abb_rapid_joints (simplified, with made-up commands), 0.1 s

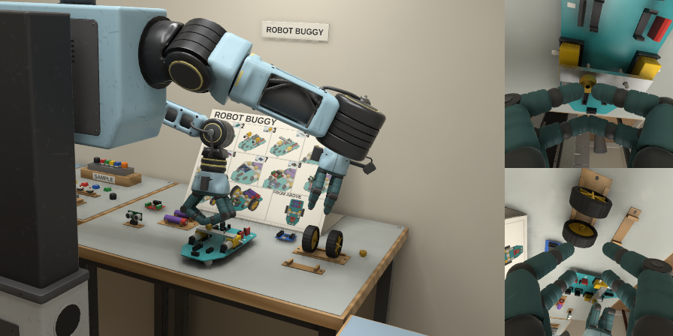R joints 37 62 -43 93 -98 88 1, 450 -334 131, -8 23 -97, -94 -34 0, 30, tips 19 -23 130, 19 23 131, -19 23 131, -19 -23 131. L joints 69 -5 -103 74 -94 74 -2, 329 -107 59, -23 -3 -97, 14 -99 -1, 6, tips 19 10 109, 19 -12 110, -19 -5 106, -19 4 106. Torso joints 781. Base. Camera -739 -737 534, 87 42 -25, 45 -89 4
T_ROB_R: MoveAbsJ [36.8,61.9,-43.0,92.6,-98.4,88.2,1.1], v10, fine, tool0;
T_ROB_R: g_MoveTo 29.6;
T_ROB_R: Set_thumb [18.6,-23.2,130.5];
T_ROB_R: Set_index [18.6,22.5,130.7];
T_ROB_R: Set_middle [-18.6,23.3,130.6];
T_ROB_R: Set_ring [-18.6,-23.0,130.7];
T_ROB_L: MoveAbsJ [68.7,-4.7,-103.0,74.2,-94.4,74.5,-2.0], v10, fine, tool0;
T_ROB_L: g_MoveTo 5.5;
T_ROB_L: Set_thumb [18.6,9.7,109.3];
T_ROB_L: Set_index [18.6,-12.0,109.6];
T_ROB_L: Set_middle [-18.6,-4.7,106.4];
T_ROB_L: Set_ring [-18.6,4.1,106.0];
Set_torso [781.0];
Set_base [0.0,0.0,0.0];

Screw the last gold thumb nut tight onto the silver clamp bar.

T_ROB_R: MoveAbsJ [36.9,61.8,-43.0,92.4,-98.4,88.3,1.0], v10, fine, tool0;
T_ROB_R: g_MoveTo 29.7;
T_ROB_R: Set_thumb [18.6,-22.7,130.5];
T_ROB_R: Set_index [18.6,23.2,130.6];
T_ROB_R: Set_ring [-18.6,-22.7,130.6];
T_ROB_L: MoveAbsJ [70.2,-10.0,-106.0,68.7,-93.2,80.4,-38.2], v300, fine, tool0;
T_ROB_L: g_MoveTo 0.2;
T_ROB_L: Set_thumb [18.6,-9.1,90.4];
T_ROB_L: Set_index [18.6,13.9,79.6];
T_ROB_L: Set_middle [-18.6,15.1,82.7];
T_ROB_L: Set_ring [-18.6,-16.1,82.2];
Set_base [-0.2,-0.1,0.0];
